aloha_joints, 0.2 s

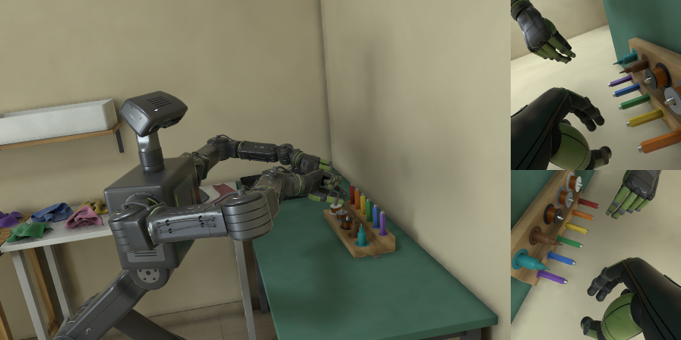R joints 101 20 -97 112 25 -56 13, 536 76 202, 91 -7 -42, 9 100 3, 29, tips 14 25 124, 23 69 126, 6 69 125, -10 41 66, -21 39 60. L joints 69 88 -74 109 -30 19 41, 531 343 175, 94 -1 -34, -2 100 -9, 29, tips 15 -25 125, 24 -69 126, 7 -69 125, -10 -40 66, -21 -39 60. Torso joints 276. Base. Camera 521 -1097 663, -18 94 -29, 98 15 -12
[1.211, 1.537, -1.290, 1.907, -0.516, 0.332, 0.715, 0.30, 0.015, -0.025, 0.125, 0.024, -0.069, 0.126, 0.007, -0.069, 0.125, -0.010, -0.040, 0.066, -0.021, -0.039, 0.060, 1.756, 0.343, -1.696, 1.952, 0.443, -0.977, 0.222, 0.30, 0.014, 0.025, 0.124, 0.023, 0.069, 0.126, 0.006, 0.069, 0.125, -0.010, 0.041, 0.066, -0.021, 0.039, 0.060, 0.276, 0.000, 0.000, 0.000]

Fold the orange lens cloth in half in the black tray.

[1.211, 1.536, -1.290, 1.907, -0.515, 0.332, 0.714, 0.30, 0.015, -0.025, 0.125, 0.024, -0.069, 0.126, 0.007, -0.069, 0.125, -0.010, -0.040, 0.066, -0.021, -0.039, 0.060, 1.785, 0.344, -1.691, 1.980, 0.501, -1.044, 0.254, 0.30, 0.015, 0.026, 0.124, 0.023, 0.069, 0.126, 0.006, 0.070, 0.126, -0.010, 0.041, 0.066, -0.021, 0.039, 0.060, 0.277, 0.000, 0.000, 0.000]
